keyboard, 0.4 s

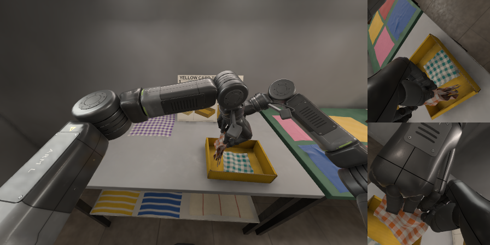R 164 335 376, -26 96 2, -96 -26 8, 0, tips 16 39 124, 22 52 126, 4 49 125, -13 46 121, -28 49 109. L 157 336 304, -24 94 24, -96 -27 8, 0, tips 11 -43 124, 23 -50 126, 3 -54 128, -13 -47 122, -28 -49 109. Base. Head 2 34. Camera 1357, 0 62 78, 100 0 0

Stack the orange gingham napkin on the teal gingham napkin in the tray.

R> d1 f10 j2 L> d1 f10 j2
